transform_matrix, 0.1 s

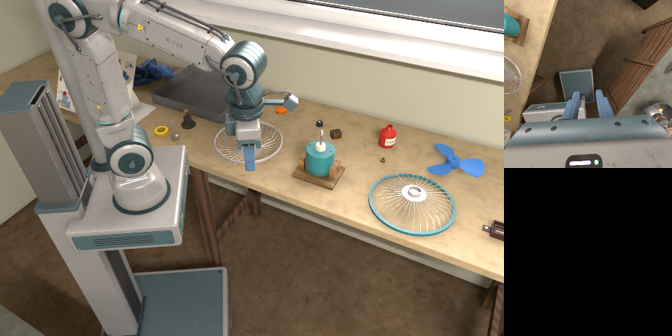R 372 -171 1170, 0 0 -100, -1 -100 0, 30. Base. Camera 369 -856 1753, 1 75 -66, 100 -5 -5
matrix: 1.000 -0.008 -0.003 0.372 -0.008 -1.000 -0.002 -0.171 -0.003 0.002 -1.000 1.170; gripper: 0.030
base: 0.000 0.000 0.000

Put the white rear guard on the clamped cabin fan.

matrix: 1.000 -0.011 -0.001 0.395 -0.011 -1.000 -0.001 -0.123 -0.001 0.001 -1.000 1.140; gripper: 0.026
